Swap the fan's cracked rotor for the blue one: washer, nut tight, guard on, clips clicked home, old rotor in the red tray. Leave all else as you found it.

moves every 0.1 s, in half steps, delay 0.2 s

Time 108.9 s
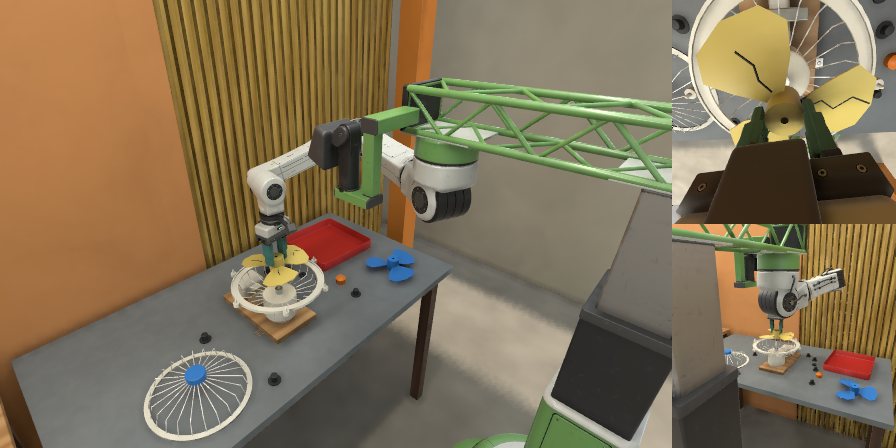C529 R455660492500600500560500580042e519583542

R533514603500526500500
R534520605500526500500
R533522603500526500500
R533522603501526501500
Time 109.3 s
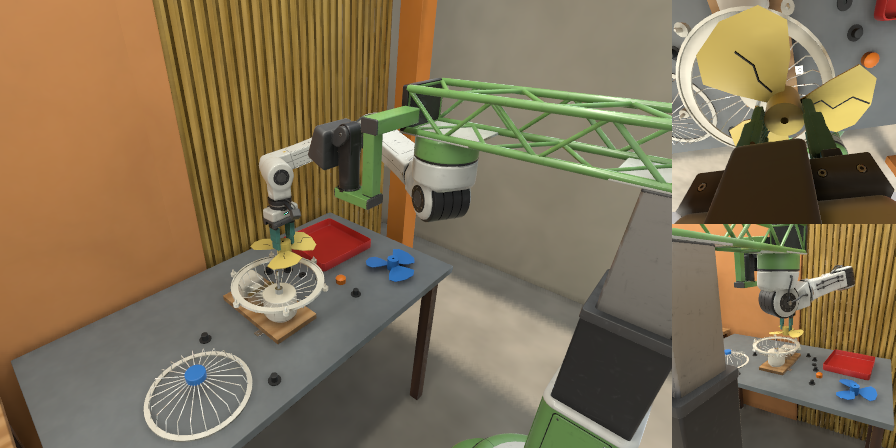C529 R460659510500600500572500569042e534583548

R531520602501526501500
R533522600501524499500
R534522602501526499500
R534522602500526500500
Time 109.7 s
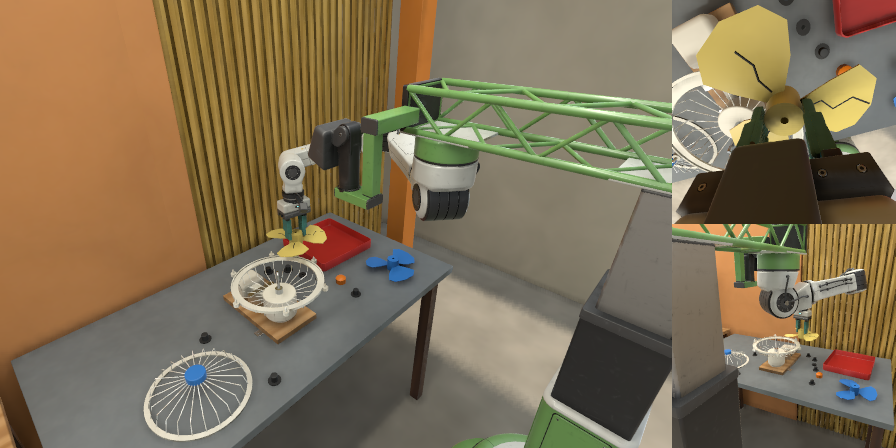C529 R467664532500600500584500554042e546586551

R533520603500526500500
R531522602500526500500
R531520602501526501500
R534522602501526501500
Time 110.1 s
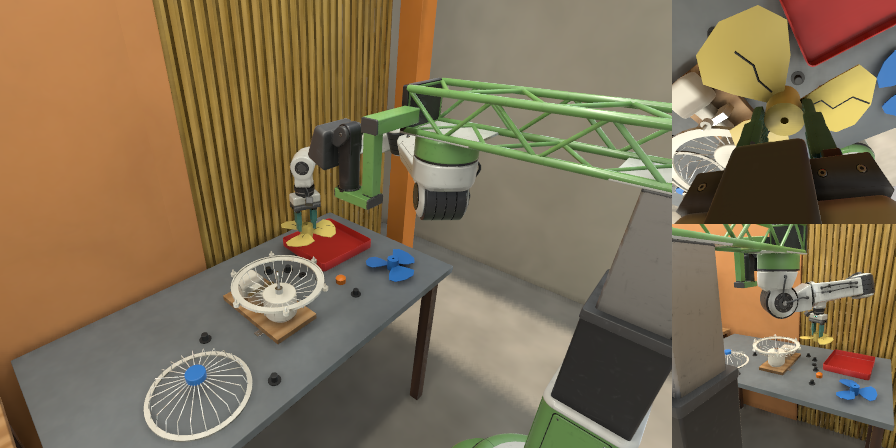C529 R474669554500600499593500537042e555591552

R533522600501526499500
R533524600501524499500
R530532598501524501500
R530542595501526501500
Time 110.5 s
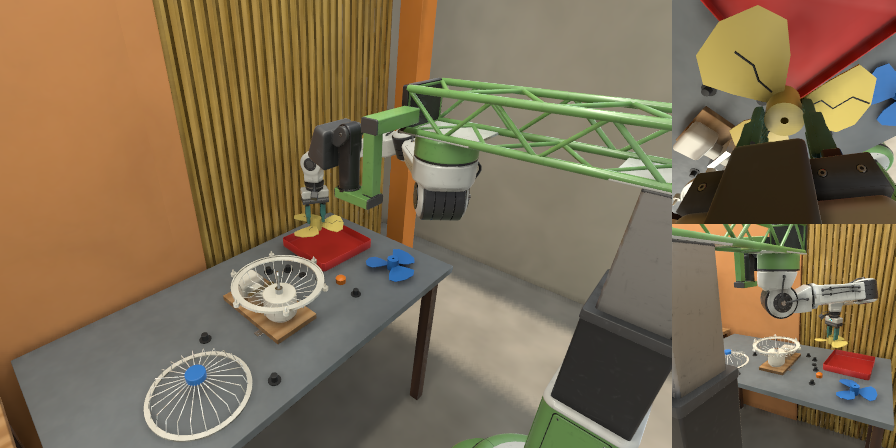C529 R481674576500600499598500519042e557596553

R525558585501526499500
R521570572501526499500
R514580548503524500500
R508576525501520501500
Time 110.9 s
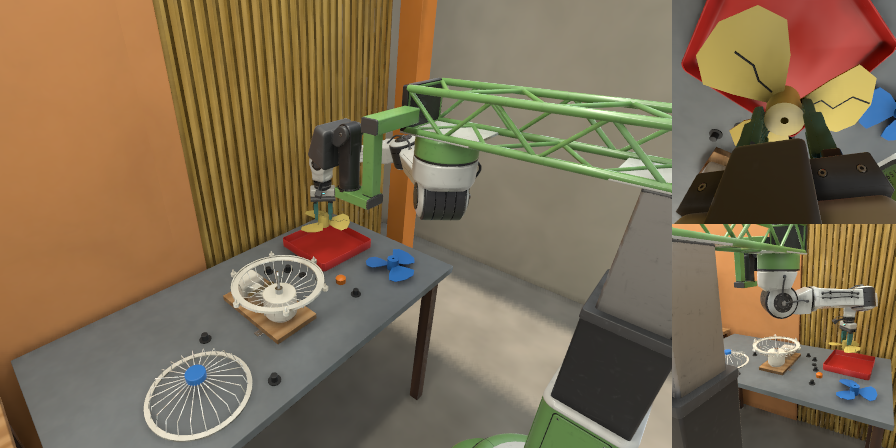C529 R487685595501600499600499500042e553606552

R500548508
hold
hold
R500498500
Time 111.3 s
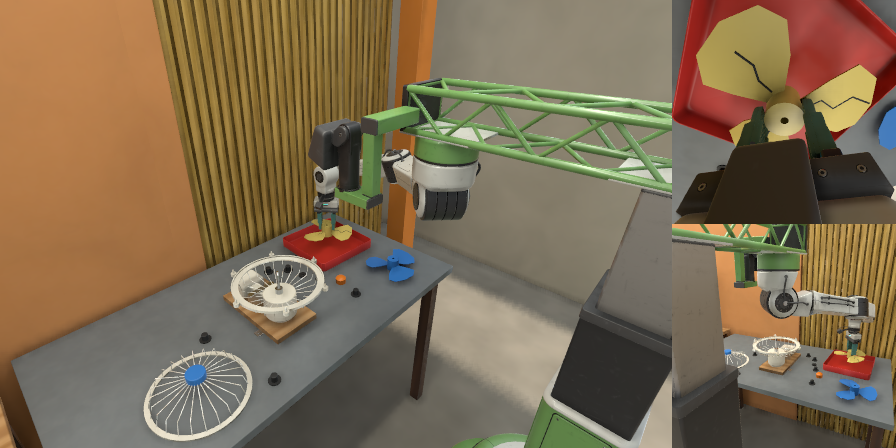C529 R489698600500600500599500489042e550613551

hold
R500510500500502500500
R499532499
R499548499
